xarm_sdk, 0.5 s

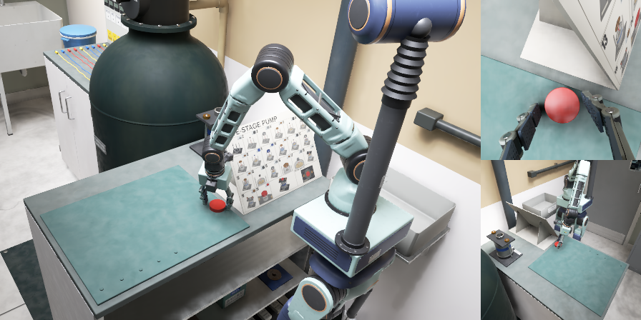R 428 170 34, 18 -24 -95, -82 -57 -1, 74. Base. Camera -464 911 974, 61 -57 -55, -64 -76 8
arm.set_servo_cartesian([428.3, 170.5, 33.8, -179.5, -17.4, -55.5])
arm.set_gripper_position(454)
base.move(0.0, 0.0, 0.0)

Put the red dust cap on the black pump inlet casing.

arm.set_servo_cartesian([428.2, 170.3, 33.3, -179.5, -17.3, -55.5])
arm.set_gripper_position(282)
base.move(-0.1, 0.2, 0.0)
